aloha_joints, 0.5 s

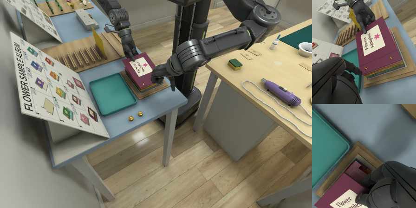R joints 86 21 -115 105 -111 29 19, 454 100 883, 23 93 -27, -10 -26 -96, 0, tips 12 36 104, 20 44 106, 6 45 105, -8 34 52, -17 33 47. L joints 48 66 -53 90 108 -70 -66, 485 321 902, 0 0 -100, -22 97 0, 61, tips 12 10 103, 13 -89 104, 5 -37 63, -8 -34 56, -18 -33 50. Torso joints 725. Base. Camera 845 656 1368, -45 -46 -77, -72 69 1
[0.831, 1.159, -0.918, 1.566, 1.878, -1.216, -1.145, 0.75, 0.012, 0.010, 0.103, 0.013, -0.089, 0.104, 0.005, -0.037, 0.063, -0.008, -0.034, 0.056, -0.018, -0.033, 0.050, 1.508, 0.372, -2.015, 1.825, -1.940, 0.499, 0.329, 0.00, 0.012, 0.036, 0.104, 0.020, 0.044, 0.106, 0.006, 0.045, 0.105, -0.008, 0.034, 0.052, -0.017, 0.033, 0.047, 0.725, 0.000, 0.000, 0.000]

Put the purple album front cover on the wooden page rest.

[0.831, 1.159, -0.918, 1.567, 1.878, -1.216, -1.145, 0.75, 0.012, 0.010, 0.103, 0.014, -0.089, 0.103, 0.005, -0.037, 0.062, -0.008, -0.034, 0.056, -0.017, -0.033, 0.049, 1.503, 0.381, -2.009, 1.833, -1.956, 0.493, 0.336, 0.00, 0.019, 0.072, 0.081, 0.015, 0.025, 0.095, 0.003, 0.029, 0.095, -0.008, 0.034, 0.049, -0.017, 0.033, 0.044, 0.725, 0.000, 0.000, 0.000]
